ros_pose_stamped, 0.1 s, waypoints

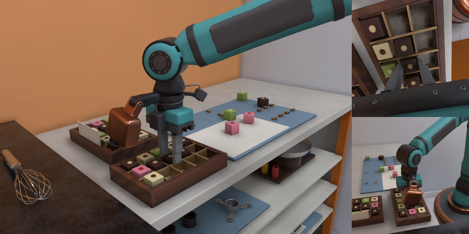R 489 455 49, 0 0 -100, -96 -29 0, 34. Camera -91 720 371, 85 -41 -34, -45 -89 -3
pose: {position: {x: 0.4886, y: 0.4549, z: 0.0490}, orientation: {x: 0.802, y: -0.597, z: 0.002, w: 0.000}}
gripper: {position: 0.0338}

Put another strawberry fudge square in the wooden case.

pose: {position: {x: 0.4885, y: 0.4557, z: 0.0575}, orientation: {x: 0.799, y: -0.601, z: 0.000, w: -0.002}}
